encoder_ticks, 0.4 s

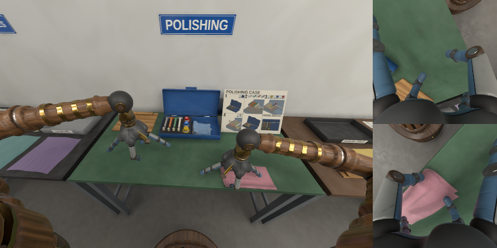R joints 62 79 -98 142 77 -94 80, 436 -210 870, 0 0 -100, 100 0 0, 80, tips 0 -49 180, 146 0 158, 0 50 180, -146 0 158. L joints 64 93 -86 133 95 -91 77, 502 257 977, 0 0 -100, -99 -14 0, 78, tips 0 49 179, 146 0 157, 0 -49 178, -146 0 158. Torso joints 247. Base. Camera 119 4 1499, 75 3 -66, 4 -100 0
2758,2950,937,3664,2925,984,2960,80,0,-49,180,146,0,158,0,50,180,-146,0,158,2782,3102,1073,3561,3125,1010,2923,78,0,49,179,146,0,157,0,-49,178,-146,0,158,247,0,0,2048

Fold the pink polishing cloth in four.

2765,2950,937,3683,2926,980,2971,85,0,-46,179,146,0,158,0,57,182,-146,0,158,2782,3102,1073,3561,3125,1010,2923,78,0,49,179,145,0,158,0,-49,178,-146,0,158,247,0,0,2048
